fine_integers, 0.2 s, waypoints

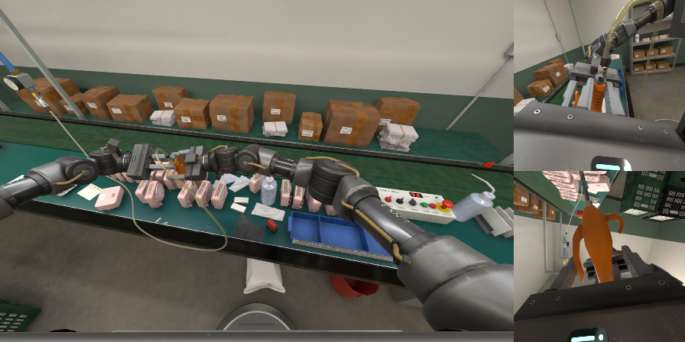R 562 291 319, 9 97 -22, -93 0 -37, 78. L 541 277 357, 0 -100 -1, -91 1 -41, 21. Base. Head 0 46. Camera 131 -1 738, 70 0 -72, 0 -100 0
56228,29122,31924,-14938,11085,7716,7813,54066,27667,35671,9894,-15222,15022,2078,0,0,0,-9,7997

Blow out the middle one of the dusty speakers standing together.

55955,28854,32111,-14950,11330,7893,7813,53887,27497,35933,10008,-14924,14884,712,0,0,2,-10,7997
